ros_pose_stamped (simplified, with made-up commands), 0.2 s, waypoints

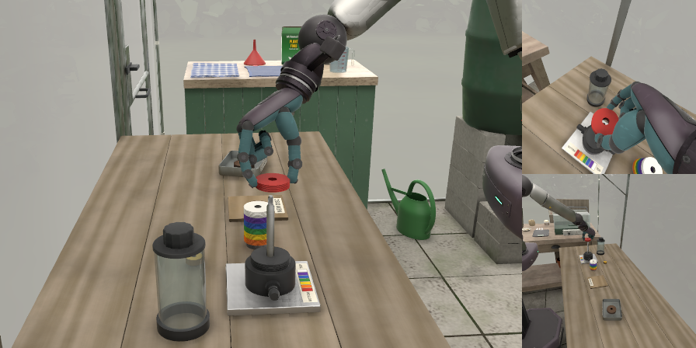R 520 202 193, -15 35 -93, 91 41 0, 31, tips 15 13 124, 15 74 125, 6 45 63, -10 42 56, -22 42 51. Base. Camera 424 1017 499, 13 -93 -35, -99 -13 0
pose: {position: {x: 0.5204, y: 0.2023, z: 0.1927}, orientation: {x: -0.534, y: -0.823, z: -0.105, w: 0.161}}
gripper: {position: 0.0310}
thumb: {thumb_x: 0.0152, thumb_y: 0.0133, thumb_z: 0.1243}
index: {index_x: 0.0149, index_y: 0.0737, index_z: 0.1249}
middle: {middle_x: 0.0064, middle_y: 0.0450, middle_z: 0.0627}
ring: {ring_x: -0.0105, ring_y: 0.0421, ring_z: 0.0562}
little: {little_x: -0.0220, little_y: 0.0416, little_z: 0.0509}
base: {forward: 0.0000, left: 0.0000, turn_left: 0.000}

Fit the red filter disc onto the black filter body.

pose: {position: {x: 0.5229, y: 0.2034, z: 0.1725}, orientation: {x: -0.534, y: -0.823, z: -0.105, w: 0.161}}
gripper: {position: 0.0164}
thumb: {thumb_x: 0.0158, thumb_y: 0.0296, thumb_z: 0.1222}
index: {index_x: 0.0165, index_y: 0.0602, index_z: 0.1222}
ring: {ring_x: -0.0107, ring_y: 0.0423, ring_z: 0.0561}
little: {little_x: -0.0213, little_y: 0.0408, little_z: 0.0514}
base: {forward: 0.0002, left: 0.0004, turn_left: -0.001}
